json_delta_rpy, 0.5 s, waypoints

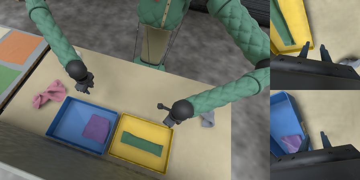R 780 -251 145, 4 0 -100, -100 1 -4, 37. L 805 251 133, 3 0 -100, -91 40 -3, 37. Base. Camera 988 84 847, -39 -9 -92, -31 95 4

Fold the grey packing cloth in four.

{"right": {"position": {"x": -61.7, "y": -11.8, "z": -0.1}, "rotation": {"roll": 0.1, "pitch": 1.5, "yaw": 0.0}, "grip": 0.37}, "left": {"position": {"x": -54.3, "y": 181.6, "z": -36.7}, "rotation": {"roll": 0.0, "pitch": 1.3, "yaw": -11.4}, "grip": 0.36}}
